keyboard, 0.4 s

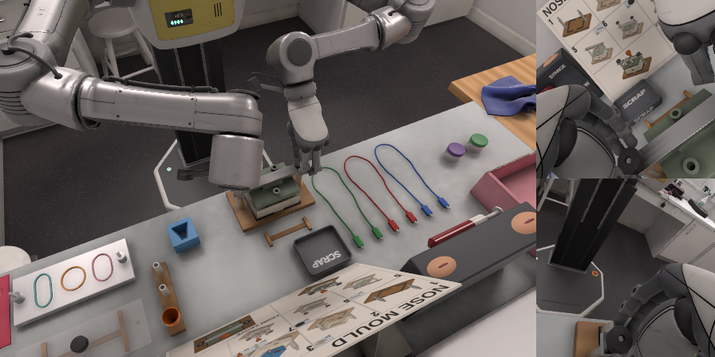R -53 604 427, -1 100 -1, 7 1 100, 30, tips 15 27 134, 26 73 136, 7 74 136, -11 47 61. L 82 604 490, 1 100 1, -38 0 92, 30, tips 15 -27 134, 26 -72 135, 7 -74 135, -11 -47 60. Base. Camera 716, 1 81 59, 100 -1 0

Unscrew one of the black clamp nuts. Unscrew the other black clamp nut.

R> a1 r1 e41 z4 thumb 1 2 1 ring 0 -2 7 L> f1 e43 z4 thumb 1 -1 0 index 0 -1 0 ring 0 3 7
